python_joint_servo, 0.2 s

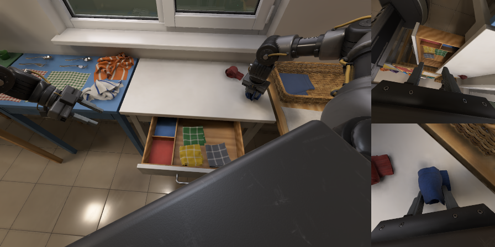R joints 94 67 -121 96 -64 -23 4, 471 -591 827, 16 -34 -93, -90 -43 0, 43. L joints 99 29 -116 81 -43 50 38, 541 123 959, -34 -62 -71, 87 -49 0, 46. Torso joints 724. Base. Head -26 57. Camera 113 -31 1406, 49 -24 -84, -44 -90 0
right.servo_j([1.645, 1.163, -2.120, 1.683, -1.109, -0.406, 0.066])
right.gripper.move(0.043)
left.servo_j([1.725, 0.499, -2.027, 1.420, -0.751, 0.876, 0.663])
left.gripper.move(0.046)
torso.move(0.724)
base.move(0.000, 0.000, 0.000)
head.move(-0.451, 0.999)

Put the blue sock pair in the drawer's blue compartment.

right.servo_j([1.644, 1.161, -2.120, 1.679, -1.108, -0.404, 0.064])
right.gripper.move(0.040)
